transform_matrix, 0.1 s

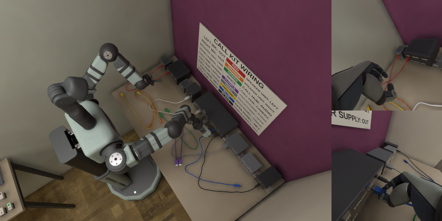R 613 -268 51, 50 -3 -86, -9 -100 -2, 2, tips 12 29 104, 13 50 105, 6 38 52, -8 36 47. L 481 188 204, 20 -7 -98, -34 -94 0, 10, tips 14 -23 91, 15 -55 92, 6 -37 62, -9 -34 55. Base. Camera 210 -557 1411, 17 39 -91, 82 -56 -9
right matrix: 0.860 -0.088 0.502 0.613 -0.086 -0.996 -0.028 -0.268 0.503 -0.019 -0.864 0.051; gripper: 0.002; thumb: 0.012 0.029 0.104; index: 0.013 0.050 0.105; middle: 0.006 0.038 0.052; ring: -0.008 0.036 0.047
left matrix: 0.919 -0.343 0.197 0.481 -0.335 -0.940 -0.071 0.188 0.209 -0.001 -0.978 0.204; gripper: 0.010; thumb: 0.014 -0.023 0.091; index: 0.015 -0.055 0.092; middle: 0.006 -0.037 0.062; ring: -0.009 -0.034 0.055
base: 0.000 0.000 0.000

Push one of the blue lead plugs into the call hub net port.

right matrix: 0.859 -0.087 0.505 0.615 -0.085 -0.996 -0.027 -0.267 0.505 -0.020 -0.863 0.052; gripper: 0.000; thumb: 0.016 0.057 0.090; index: 0.019 0.020 0.088
left matrix: 0.919 -0.343 0.196 0.481 -0.335 -0.939 -0.070 0.189 0.208 -0.001 -0.978 0.204; middle: 0.006 -0.037 0.061
